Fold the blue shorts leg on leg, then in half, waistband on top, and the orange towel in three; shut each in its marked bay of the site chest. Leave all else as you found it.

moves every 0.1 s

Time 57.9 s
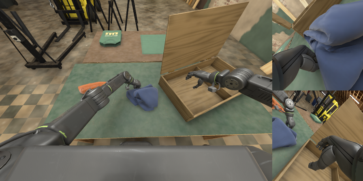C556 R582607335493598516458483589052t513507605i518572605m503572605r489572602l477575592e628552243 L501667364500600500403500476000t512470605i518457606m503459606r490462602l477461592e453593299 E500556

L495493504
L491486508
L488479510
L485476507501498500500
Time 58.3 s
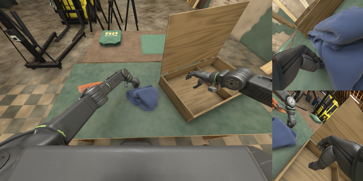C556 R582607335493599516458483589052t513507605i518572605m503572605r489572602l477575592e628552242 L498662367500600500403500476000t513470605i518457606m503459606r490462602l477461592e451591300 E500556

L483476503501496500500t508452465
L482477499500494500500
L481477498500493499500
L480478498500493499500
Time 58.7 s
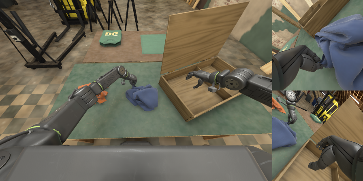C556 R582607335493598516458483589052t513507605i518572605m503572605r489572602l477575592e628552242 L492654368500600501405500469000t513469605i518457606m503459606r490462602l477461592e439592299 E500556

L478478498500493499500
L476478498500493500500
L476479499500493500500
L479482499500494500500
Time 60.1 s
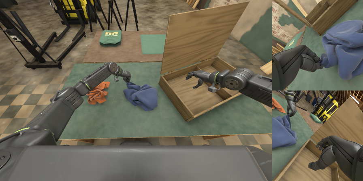C556 R582607335493599516458483589052t513507605i518572605m503572605r489572602l477575592e628552242 L481643367500600500409500458000t513469605i518457606m503459606r490462602l477461592e423591296 E500556

L492472497502498496500e483492499
L491465496502498495500e478489497
L490459496502497494500
L490458495502497494500
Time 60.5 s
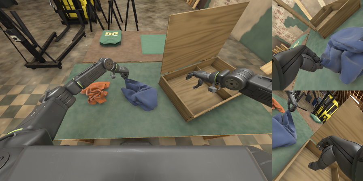C556 R582607335493599516458483589052t513507605i518572605m503572605r489572602l477575592e628552242 L479631367506600503411506456000t512469605i518457606m503459606r490462602l477461592e416587295 E500556

L492457495503497494500
L493458495503497495500
L494458494503497495500
L495458494502497494500
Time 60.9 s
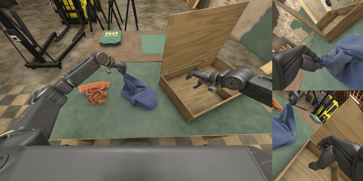C556 R582607335493599516458483589052t513507605i518572605m503572605r489572602l477575592e628552242 L477617365511599507413514453000t512469605i518457606m503459606r490462602l477461592e409584293 E500556

L496458494502498494500
L498458493503498493500
L499458493504498493500
L499458492504498493500
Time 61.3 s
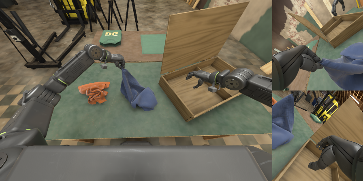C556 R582607335493599516458483589052t513507605i518572605m503572605r489572602l477575592e628552242 L476602363519597512416522451000t512469605i518457606m503459606r490462602l477461592e404581291 E500556

L499458492504498493500
L500458492504498493500
L500458491504498493500
L501458491504498493500e492488499
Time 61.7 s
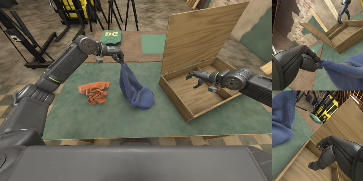C556 R582607335493599516458483589052t513507605i518572605m503572605r489572602l477575592e628552242 L477587361526595517419531450000t512469605i518457606m503459607r490462602l477461592e401578290 E500556

L501458490504498493500
L502458490504498493500
L503458489504499493500
L504458489504499493500
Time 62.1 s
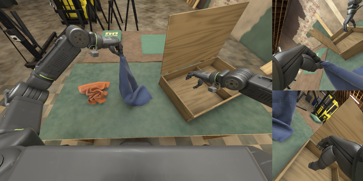C556 R582607335493599516458483589052t513507605i518572605m503572605r489572602l477575592e628552242 L478573358533592522423540450000t512468605i518457606m503459607r490462602l477461592e398574290 E500556

L505459489504498493500
L505459489504498493500
L505465490504498494500
L504473491503499495500
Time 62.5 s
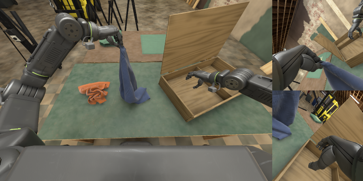C556 R582607335493599516458483589052t513507605i518572605m503572605r489572602l477575592e628552242 L480560355539588528428548451000t512468605i518457606m503458607r490462602l477461592e397571290 E500556

L502484494
hold
L500497498
hold
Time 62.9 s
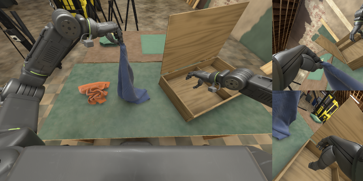C556 R582607335493599516458483589052t513507605i518572605m503572605r489572602l477575592e628552242 L481557354541587528429550451000t512468605i518457606m503458607r490462602l477461592e398570291 E500556

hold
hold
hold
hold
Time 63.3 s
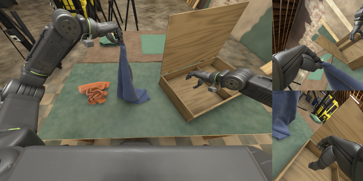C556 R582607335493599516458483589052t513507605i518572605m503572605r489572602l477575592e628552242 L481557354541587528429550451000t512468605i518457606m503458607r490462602l477461592e398570291 E500556

hold
hold
hold
hold
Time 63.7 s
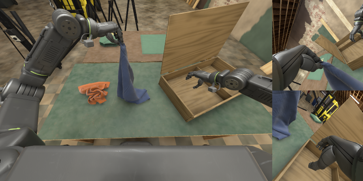C556 R582607335493599516458483589052t513507605i518572605m503572605r489572602l477575592e628552242 L481557354541587528429550451000t512468605i518457606m503458607r490462602l477461592e398570291 E500556

hold
hold
hold
R496498500502499501500 L499495498501500499500
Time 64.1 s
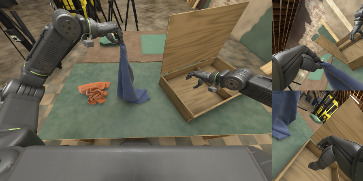C556 R582607335493598516458483589052t513507605i518572605m503572605r489572602l477575592e628552242 L481557354541587528429550451000t512468605i518457606m503458607r490462602l477461592e398570291 E500556

R492497501503497502500 L499491496501501498500
R487495502506495504500 L499485494502502497500
R483494502508494506500 L500481493502503496500
R481493503509493507500 L500478493502503496500
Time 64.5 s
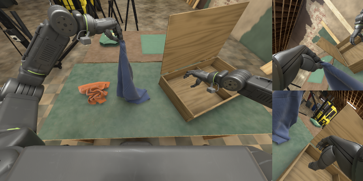C556 R577606336487597522454474585052t513507605i518572605m503572605r489572602l477575592e628552243 L481552353545585529429553454000t512468605i518457606m503458607r490462602l477461592e397569291 E500556

R480493504509492507500 L500477492502503496500
R480494504509492507500 L500477492502503496500
R480494504509493507500e499498509 L500477492502503495500
R479494504509493507500e499501510 L500477492503503495500e501494501
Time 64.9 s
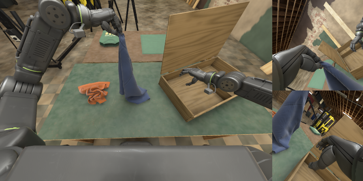C556 R570603338476592531450462577052t513507605i518572605m503572605r489572602l477575592e628550245 L482544351550581529431558457000t512468605i518457606m503458607r490462602l477461592e398567292 E500556

R479493504509492507500 L500477492503503495500
R479494503509492507500 L500477492503504496500
R480493504509492507500 L500477492502504496500
R480494505509493507500 L500477493502503496500
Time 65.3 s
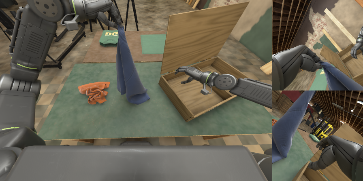C556 R563601340466586537446450568052t513507605i518572605m503572605r489572602l477575592e628551248 L483536349555578530432563462000t512468605i518457606m503458607r490462602l477461592e398566293 E500556

R480494505509493507500 L500477492502503495500
R479494504510492507500 L500477492502503495500
R479493504510492507500 L500477492503503495500
R479493504510492508500 L500477492503503496500
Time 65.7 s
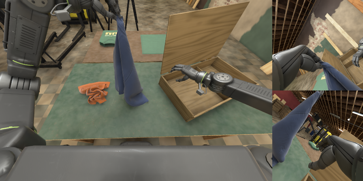C556 R555599342455579542445438556052t513507605i518572605m503572605r489572602l477575592e627558251 L483529346560574530434567467000t512468605i518457606m503458607r490462602l477461592e399564294 E500556

R481493504509493507500 L500478492502503496500
R484494504508495506500 L500481493502503496500
R488495503506496505500 L500485495
L500491496501502498500
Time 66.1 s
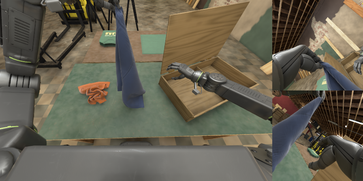C556 R550597344447572545446430547052t513507605i518572605m503572605r489572602l477575592e625567252 L483523345564571530436570470000t512468605i518457606m503458607r490462602l477461592e400562295 E500556

hold
hold
hold
hold
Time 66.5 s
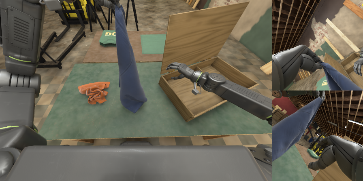C556 R550597344446571546446430546052t513507605i518572605m503572605r489572602l477575592e624569252 L484522344565571529436571471000t512468605i518457606m503458607r490462602l477461592e400562295 E500556

hold
R499499498
hold
hold
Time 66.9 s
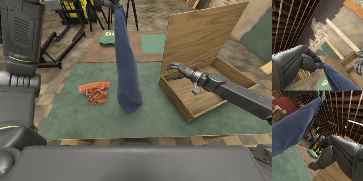C556 R549597344446571546446430546052t513507605i518572605m503572605r489572602l477575592e624569252 L484522345565571529436571471000t512468605i518457606m503458607r490462602l477461592e400562295 E500556

R499500498
hold
hold
hold
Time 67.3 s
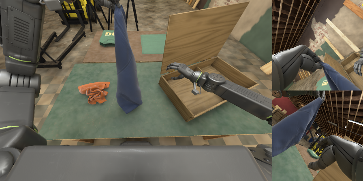C556 R549597344446571546446430546052t513507605i518572605m503572605r489572602l477575592e624569252 L484522345565571529436571471000t512468605i518457606m503458607r490462602l477461592e400562295 E500556

hold
hold
hold
hold
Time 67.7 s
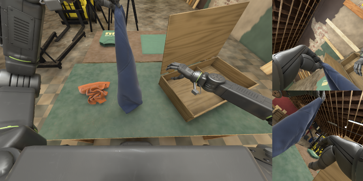C556 R549597344446571546446430546052t513507605i518572605m503572605r489572602l477575592e624569252 L484522345565571529436571471000t512468605i518457606m503458607r490462602l477461592e400562295 E500556

hold
hold
hold
hold
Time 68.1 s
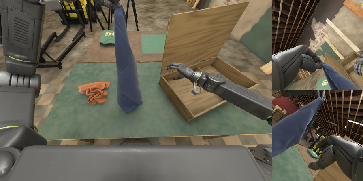C556 R549597344446571546446430546052t513507605i518572605m503572605r489572602l477575592e624569252 L484522345565571529436571471000t512468605i518458606m503458607r490462602l477461592e400562295 E500556

hold
hold
hold
hold
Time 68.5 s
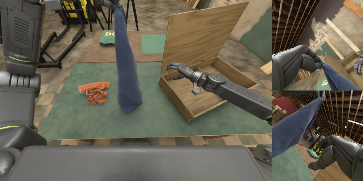C556 R549597344446571546446430546052t513507605i518572605m503572605r489572602l477575592e624569252 L484522345565571529436571471000t512468605i518458606m503458607r490462602l477461592e400562295 E500556

hold
hold
hold
hold
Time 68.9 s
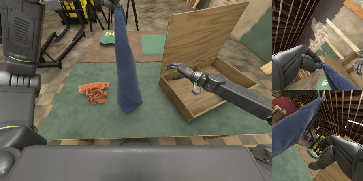C556 R549597344446571546446430546052t513507605i518572605m503572605r489572602l477575592e624569252 L484522345565571529436571471000t511468605i518458606m503458607r490462602l477461592e400562295 E500556

hold
hold
hold
hold
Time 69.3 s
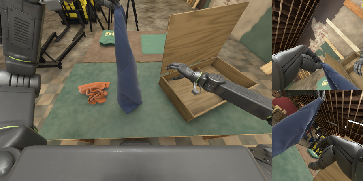C556 R549597344446571546446430546052t513507605i518572605m503572605r489572602l477575592e624569252 L484522345565571529436571471000t512468605i518458606m503458607r490462602l477461592e400562295 E500556

hold
hold
hold
hold
hold
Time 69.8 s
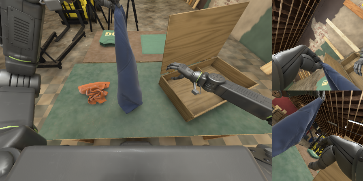C556 R549597344446571546446430546052t513507605i518572605m503572605r489572602l477575592e624569252 L484522345565571529436571471000t512468605i518458606m503458607r490462602l477461592e400562295 E500556

hold
hold
hold
hold
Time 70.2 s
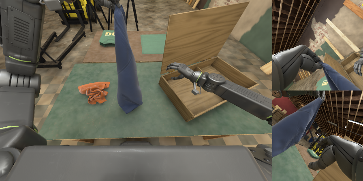C556 R549597344446571546446430546052t513507605i518572605m503572605r489572602l477575592e624569252 L484522345565571529436571471000t512468605i518458606m503458607r490462602l477461592e400562295 E500556

hold
hold
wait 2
R499499500501498500500 L499495496500501500500
R498498500501497500500 L499490493500503500500
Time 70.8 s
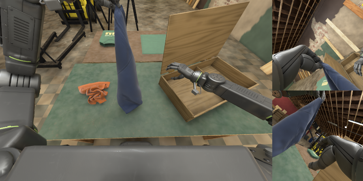C556 R549597344446571545446429546052t513507605i518572605m503572605r489572602l477575592e624569253 L484522344565571529436571471000t512468605i518458606m503458607r490462602l477461592e400562295 E500556

R497498502500495500500e497507505 L499483489501507499500
R497497502500494500500 L498478486501509498500
R497498503500493500500 L498476485501510498500
R497497503500493500500 L498476485500511499500
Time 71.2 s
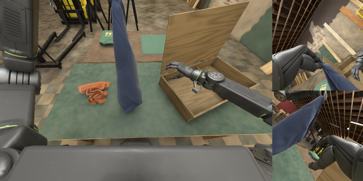C556 R548597345443571542443429542052t513507605i518572605m503572605r489572602l477575592e623571255 L483516340568570523434572477000t512468605i518457606m503458607r490462602l477461592e402560297 E500556

R497497503500493500500 L499478485500511499500
R496497502500493500500e494509510 L499482486500511498500
R497498502500494500500e494511508 L499486486500511498500
R496498501500494500500 L498490487501511498500
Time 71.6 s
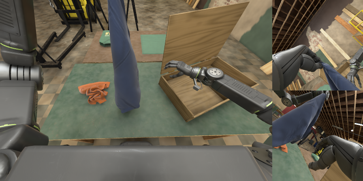C556 R547596346440571537440429537052t513507605i518572605m503572605r489572602l477575592e622573258 L483509336572568514433573486000t512468605i518457606m503458607r490462602l477461592e405557299 E500556

R497498501500495500500 L499493487500511498500
R497498501500495500500e494509508 L499495488500511498500
R497498501500495500500e494510507 L499496488500511499500e505499502
R497499501501495500500e493510507 L499496488500511499500e502497502
